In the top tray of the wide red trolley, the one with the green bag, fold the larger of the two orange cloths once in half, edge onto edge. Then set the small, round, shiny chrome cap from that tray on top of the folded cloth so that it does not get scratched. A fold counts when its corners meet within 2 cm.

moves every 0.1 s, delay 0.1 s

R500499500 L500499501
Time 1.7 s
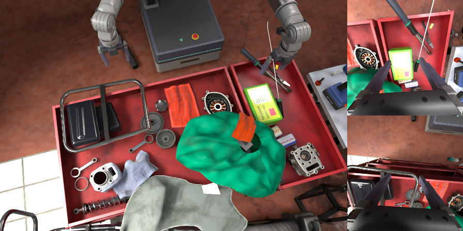C570 R441737401500600500596500526080e446675426 L604737392500600500597500526080e598675416

R504499498500502499500 L499499504
R510499494500506499493 L497499510
R519499488501512497500 L495499519
R527498482501516496488 L493499527
R532498479502519495500 L492499532
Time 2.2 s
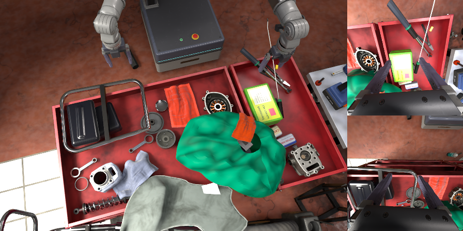C570 R445737398502600501599497516069e448675423 L603737396500600500597500526080e597675419

R534498478502520495496 L491499533
R535498478503521496500 L491499533
R534498478503520496495 L491499533
R534498478503520495500 L492499533
R533497477503520495496 L492499534
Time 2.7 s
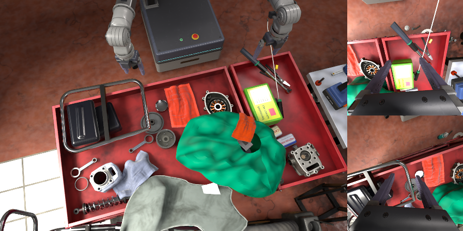C570 R462737387510599503598491483059e457675412 L599737412500600500597500526080e593675435

R534497477504520495500 L491499534
R534497477504520496495 L491499533
R534497478504520496500 L491499533
R534497478504520496496 L491499533
R533496479505520496500 L491499533
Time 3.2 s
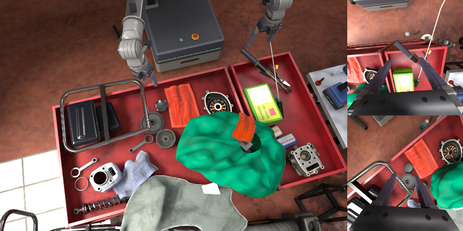C570 R478736376518598504586486450046e467675399 L595737428500600500597500526080e589675451

R533496478506520495495 L491499533
R534496478506520496500 L491499534
R534496478506520496495 L491499533
R534496478506520496500 L491499533
R534495477506519496496 L491499533
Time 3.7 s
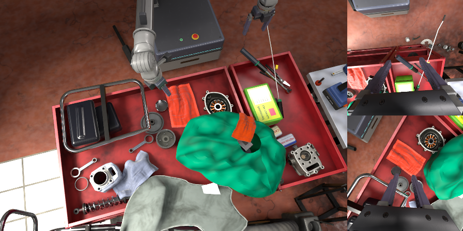C570 R494735365526596507564488424036e476675387 L590737444500600500597500526080e584675467

R533495477507519496500 L491499533
R534495477507519496496 L491499533
R533495479508519496500 L492499533
R532495479507518497500 L492499532
R526496483506515497500 L493499526
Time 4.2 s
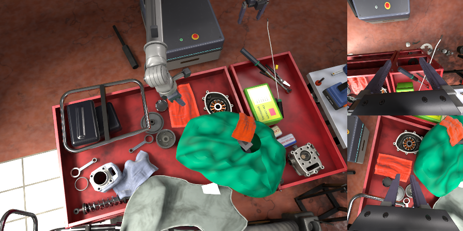C570 R510733354535593509536495407028e486675375 L586737460500600500597500526080e580675482

R519496487505511498500 L495499519
R510497493503506499500 L497499510
R504498498501503500497 L499499505
R501498500500501500497
R500498501500500500497
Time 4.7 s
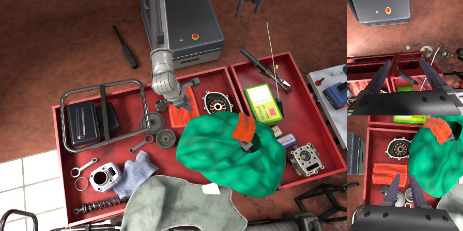C570 R517733349538592509522500403028e491675369 L584737466500600500597500526080e578675491

R500499500500499500497 L500499500
R500499501
hold
hold
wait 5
R497497499500503498500 L500499501
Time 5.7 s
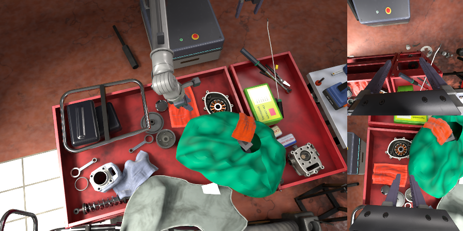C570 R517733350538592509523500403025e491675369 L584737466500600500597500526080e578675490

R495495499500505496500
R494493499501505495500
R495494499501504495500
R497495499501503497500
R499497500
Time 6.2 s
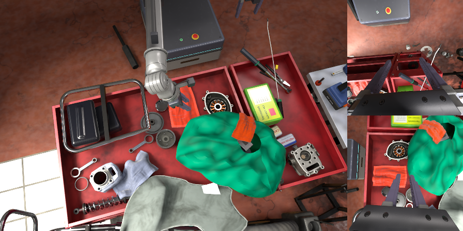C570 R515731349544589508517500401025e486675369 L584737466500600500597500526080e578675491

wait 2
R500500500 L500500500
R500504500e500505501 L500504500e500505500
R500510501e500511501 L500510500e500511500
R500516501e500517501 L500517501e500517500
R500522501e501522501 L500522501e500522500
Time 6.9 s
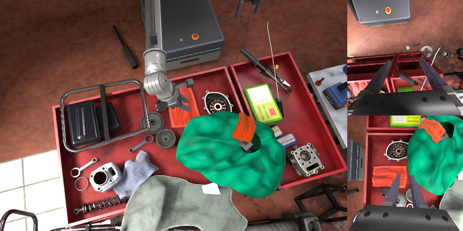C570 R515732349545589508516500401025e485676369 L584739466500600500597500526080e578676490

R500527500e502524501 L500527501e500524500
R500530500e504525501 L500531500e500525500
R500530500e503525501 L500530500e500525500
R500530501e502525501 L500531500e500525500
R500528501500500498500e501525501 L500530500e500525500
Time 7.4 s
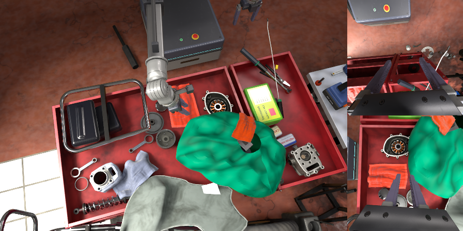C570 R515745349543590507516500401025e486688369 L584751466500600500597500526080e578688491

R501527500e500525501 L500530501e500525500
R500529500e501525500 L500531501e500525500
R500528500e501525500 L500531501e500525500
R500528501e500525501 L500530500e500525500
R500529500e501525500 L500531500e500525500
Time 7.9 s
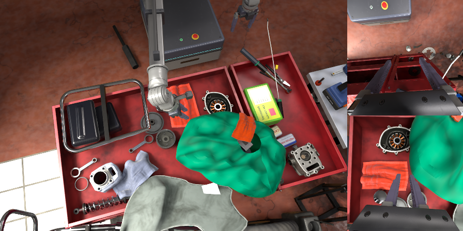C570 R515757349543590507516500401025e486701369 L584763466500600500597500526080e578701491

R500529500e501525500 L500531500e500525500
R500528500e501525500 L500531500e500525500
R500528501e500525501 L500531500e500525500
R500528501e500525501 L500531500e500525500
R500528501e500525501 L500530501e500525501
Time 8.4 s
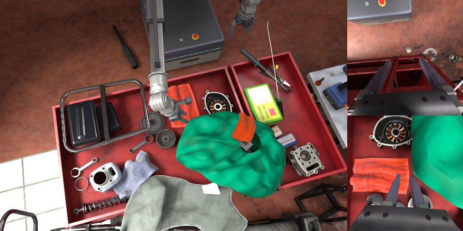C570 R515770349543590507516500401025e486713369 L584776466500600500597500526080e578713490

R500525500e499525500 L500527501e500525501
R500520500e496523499 L500522501e500523500
R500513500e497515500 L500514500e500515500
L500505500
hold
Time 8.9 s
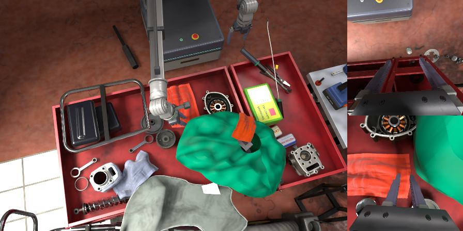C570 R515780349545589507516500401025e486724369 L584787466500600500597500526080e578724491

hold
hold
hold
R499501501499500502500
R499504501499500505500
R500507501498500509500
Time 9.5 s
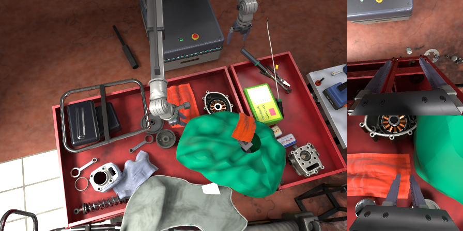C570 R515781349544590507516500401025e486724369 L584787466500600500597500526080e578724491

R500509500498500511500
R500508500498500512500
R499506500498500510500
R500504501499500508500
R500502501499500505500
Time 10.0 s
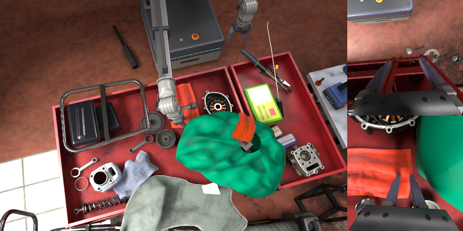C570 R515785349529596505516500401025e494724371 L584787466500600500597500526080e578724491

hold
hold
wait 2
R500500500 L500500500
hold
R500501500 L500501500
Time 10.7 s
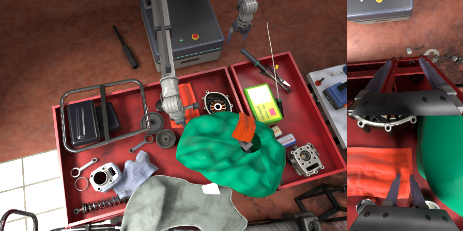C570 R515785349524597504516500401025e496725372 L584787466500600500597500526080e578725491

R500500500
hold
hold
hold
R500500500 L500500500
R500501500
L500501500
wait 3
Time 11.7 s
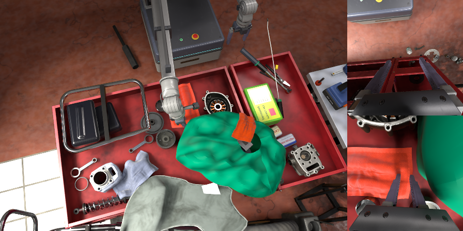C570 R515786349525597504516500401025e496725371 L584788466500600500597500526080e578725490

R500501500500500501490
R499501500500500501490
R499501500500500500490
R499501499500500500490
R500501499500500500492
R500501499500500501493
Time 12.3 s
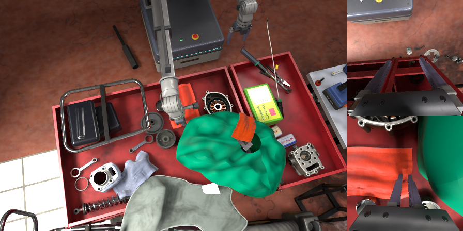C570 R515786349525597504516500401014e496725371 L584788467500600500597500526080e578725491

hold
hold
hold
hold
R500501500497500499500
R500500501493500498500
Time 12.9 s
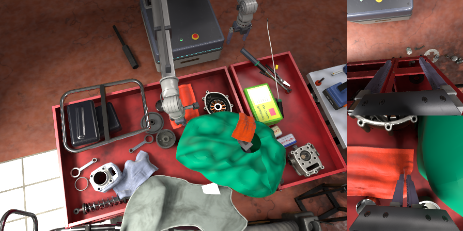C570 R514786349524597504516500401007e496725371 L584788467500600500597500526080e578725490

R499498502487499497500
R499496504483499497500
R499493506480499496500
R498489508480499496500 L500499500
R498485510480500496500
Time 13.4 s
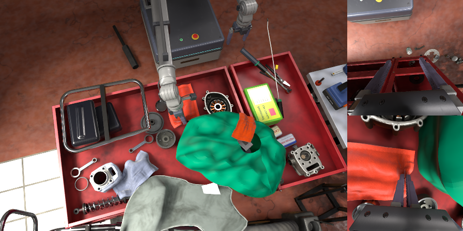C570 R514784351529594481517475405005e493725385 L584788466500600500597500526080e578725490

R497482513480501496500
R496479519480502495500
R494478525481502495500
R492482534486502496500
R490487540491501498500
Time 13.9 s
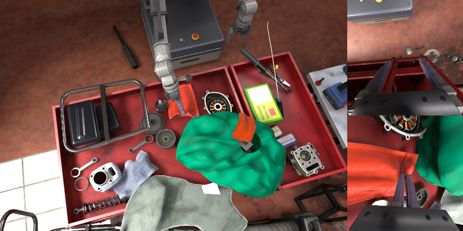C570 R512776359535580452512445417005e488725411 L584788466500600500597500526080e578725491

R489493545
R489498546
R489506545504500503500
R489513542510500505500
R492517533515499504500
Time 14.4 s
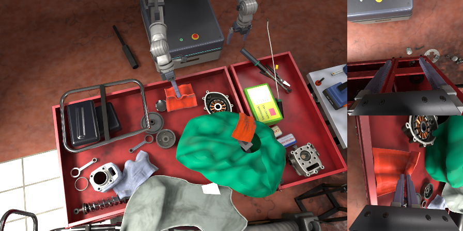C570 R507775381534580450512443419005e484725436 L584788466500600500597500526080e578725491

R494516523517497501500
R496512514518496498495
R497508510517496496500
R499504507514497496500
R498502506509497497500
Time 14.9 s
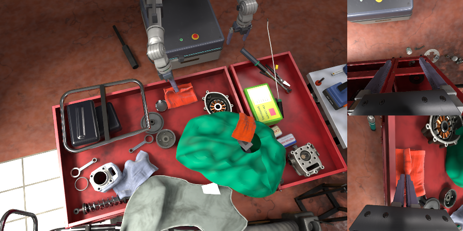C570 R505781390537590475516467407004e481725432 L584788466500600500597500526080e578725491

R498500504504499498500
hold
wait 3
R498498502499500499517
hold
hold
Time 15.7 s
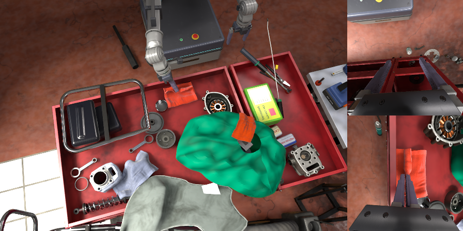C570 R505782390539590481517473405003e480725427 L584788466500600500597500526080e578725491

hold
R498499504500500500500
hold
hold
hold
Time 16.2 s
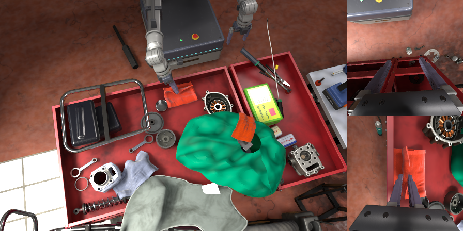C570 R505782389538591482518474405014e480725425 L584788466500600500597500526080e578725491

hold
hold
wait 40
R498495506498500496500
R498493506499500493500
R498488505500500489500
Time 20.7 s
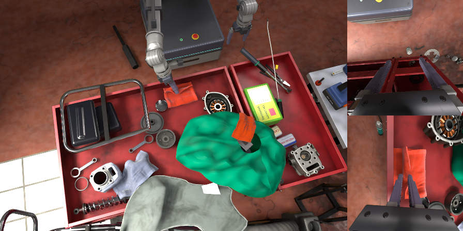C570 R505782389538591483518475405014e480725425 L584788466500600500597500526080e578725491

R497482504501499484500
R499481495500499485500
R503485479496500489500
R507491470494501495500
R508495473495502498500
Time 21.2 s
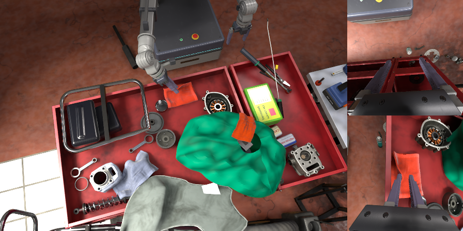C570 R505777386555582485515472405020e471725421 L584788466500600500597500526080e578725491

R505497483497501499500
hold
R500498498
hold
hold
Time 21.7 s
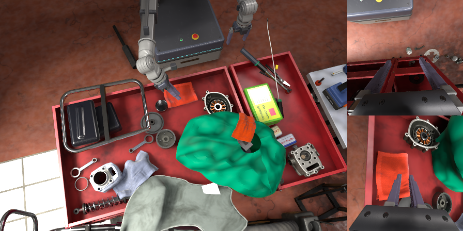C570 R507776379556580480513468406020e472725416 L584788466500600500597500526080e578725491

R500499500
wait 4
R499499500496501501503
R497498499492502502507
R495497498487504504500
R493496497484505506512
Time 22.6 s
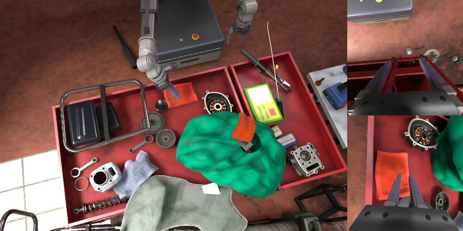C570 R507775378555580476512464408020e473725419 L584788466500600500597500526080e578725491

R491496497482505509500
R490496496483505512505
R490499496486505515500
R491501496489505517505
R490502496491505518500
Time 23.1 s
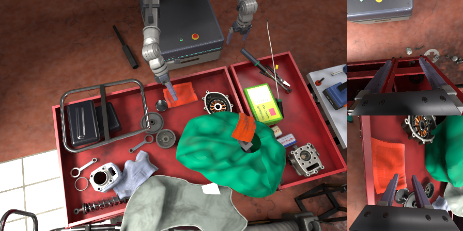C570 R503774377539578451513443419037e478725432 L584788466500600500597500526080e578725491

R491501496493505519504
R491500496494505519500
R491498496494506520505
R491496497495506520500
R491495497496505520504
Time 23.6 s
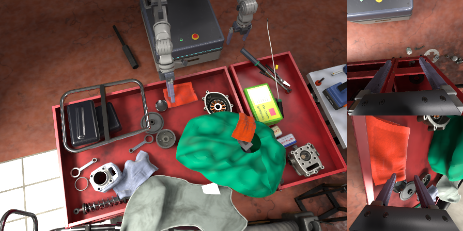C570 R498775375510579440526440425051e489725437 L584788466500600500597500526080e578725491

R491496496499505520500
R491498496502505520505
R491500496506506520500
R491500497508506519505
R491501496510506517500
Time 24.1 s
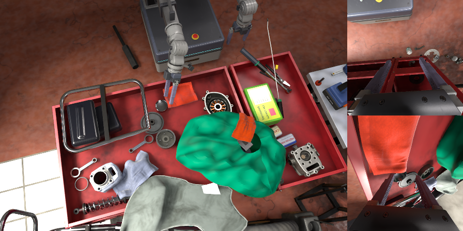C570 R494774373478577441538451422060e502725434 L584788466500600500597500526080e578725491

R490501496512505516505
R490502496514505514500
R490502496516505513504
R491502496516505511500
R492501497516505509500
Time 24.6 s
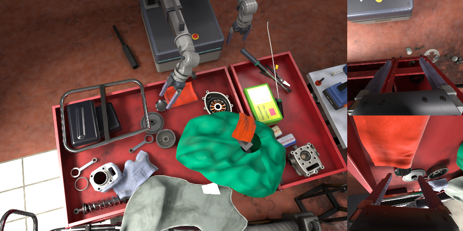C570 R489775371454579460540478411074e511725420 L584788466500600500597500526080e578725491

R494500498513504506500
R496500499509502504500
R498499500505501502500
hold
hold
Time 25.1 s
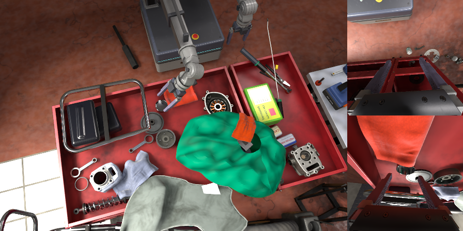C570 R487775370444580478537500407074e515725408 L584788466500600500597500526080e578725491

hold
hold
R500504500501500497500
R500509500503500493500
R500515499504500488500
R500517500506500485500
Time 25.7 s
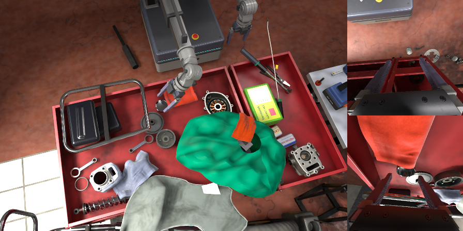C570 R487778370449584480536500407074e513725407 L584788466500600500597500526080e578725491

R500516500506500484500
R500513500506500486500
R500509500504500489500
R500505500502500493500
hold
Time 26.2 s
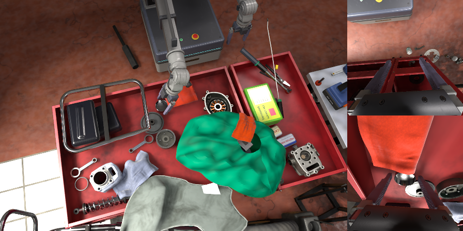C570 R487784370469594488536500407074e503725402 L584788466500600500597500526080e578725491

R500500501500500499500
hold
R500499500500500500494
R500499500
hold
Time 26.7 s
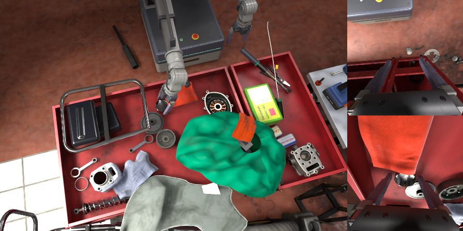C570 R487785370470595488536500407073e501725402 L584788466500600500597500526080e578725491

R500499500500500500494
hold
R500499500500500500494
hold
R500499501500500500494
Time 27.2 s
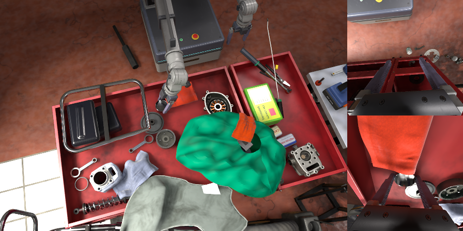C570 R487785370470595488536500407059e501725402 L584788466500600500597500526080e578725491

hold
R500499500500500500494
R500499500
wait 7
R500496500e500497499 L500496500e500497500
R500492500e500493499 L500492500e500493500
R500490500e500491499 L500490500e500491500
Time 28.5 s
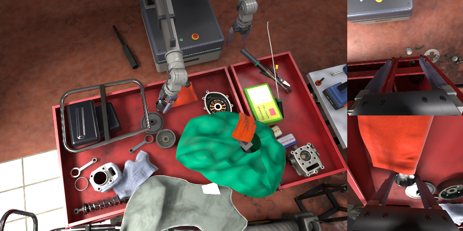C570 R487785370470595488536500407059e501725402 L584788466500600500597500526080e578725491

hold
hold
R500499501
hold
hold
